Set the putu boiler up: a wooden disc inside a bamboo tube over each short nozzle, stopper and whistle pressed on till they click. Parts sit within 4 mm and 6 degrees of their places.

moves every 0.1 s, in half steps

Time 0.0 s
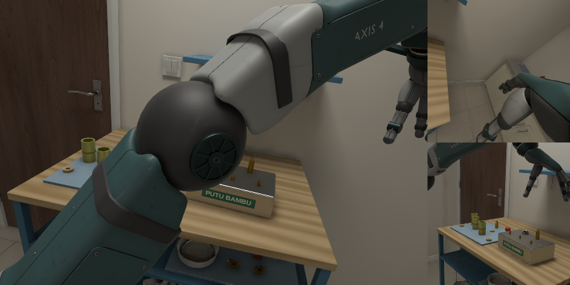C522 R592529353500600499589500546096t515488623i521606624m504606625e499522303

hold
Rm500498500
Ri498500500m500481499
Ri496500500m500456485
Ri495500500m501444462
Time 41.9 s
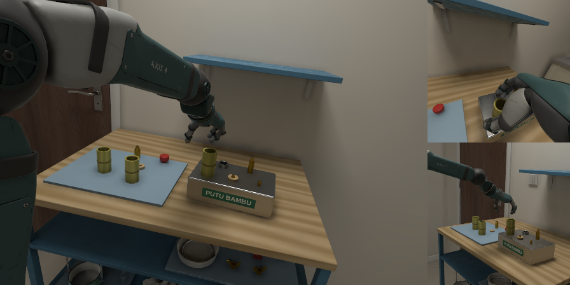C522 R496566416469585543583502555059t515511625i523585625m506585625e459507293

R388522514507482504500t500503500m500497500
R391532509506482502500t500498500m500499500
R394540509505482504500
R398550507505484504500
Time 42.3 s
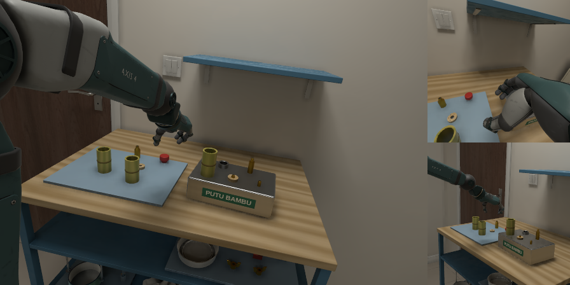C522 R474572417462582543576501566056t515512625i523583625m506583625e456506291

R406554508505484504500
R421552511505486504500
R441546511503490503500
R461536512502494501500
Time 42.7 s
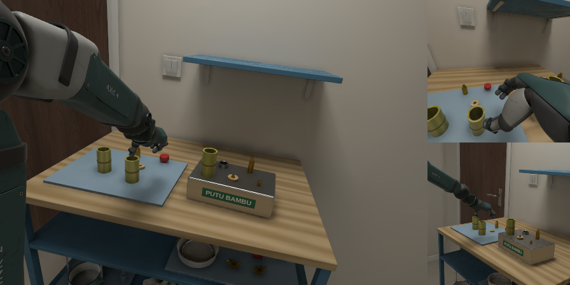C522 R458582419457580541569500572057t515511625i523583625m506583625e455507295

R478524508502496501500
R489512504
hold
hold
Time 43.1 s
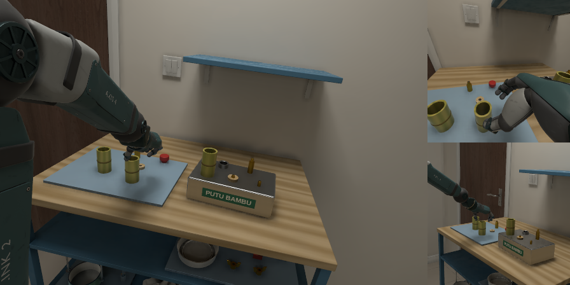C522 R454587420456580541567500574057t515511625i523583625m506583625e455507297

hold
R496506505
R492514509500498500500
R487526515500496500500
R483534517500496500500
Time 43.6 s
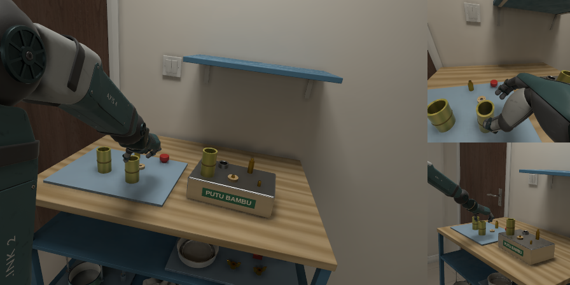C522 R453590422455580540566500575057t515511625i523583625m506583625e455508300

R482534516500496500500
R484528513500496500500
R490520510
R493512505
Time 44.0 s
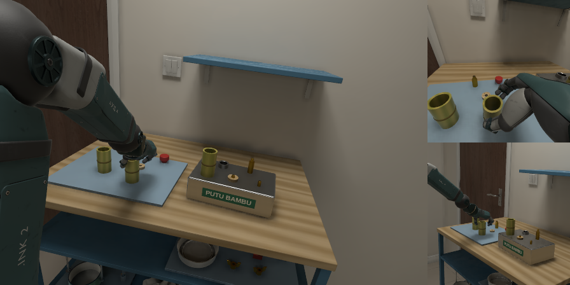C522 R449596425454580539565500576057t515511625i523583625m506583625e455510306

R496504502
hold
hold
Rt500504500i500495500m500495500
hold
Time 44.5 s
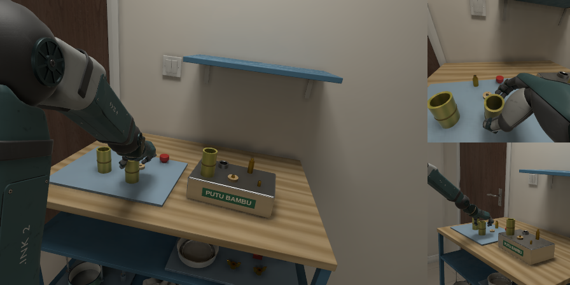C522 R449596425454580539564500576056t515511625i523582625m506582625e455510306

Rt500504500i500495500m500495500
Rt500504500i500495500m500495500
Rt500504500i500495500m500495500
Rt500504500i500495500m500495500
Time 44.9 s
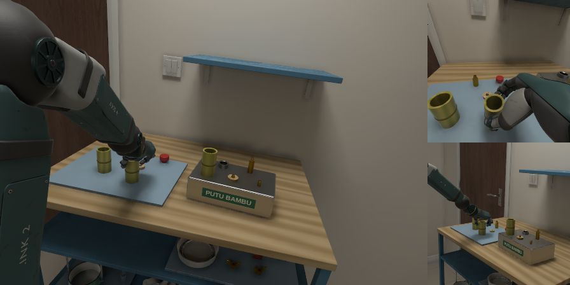C522 R449596425454580539564500576045t515516625i523576625m506576625e455510306

Rt500504500i500495500m500495500
Rt499500500i500495500m500495500
Rt500504500i500499500m500499500
Rt501513498i500496499m500496499
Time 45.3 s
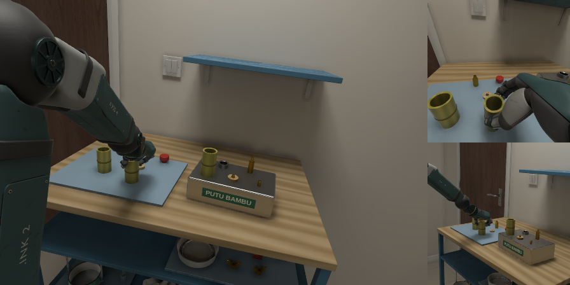C522 R449596425454580539564500576040t515517625i524572626m506572626e455510306

Rt502521495i499493498m500493497
Rt502522495i499491498m500491497
Rt501522495i499488498m499488497
R500490500m499488496
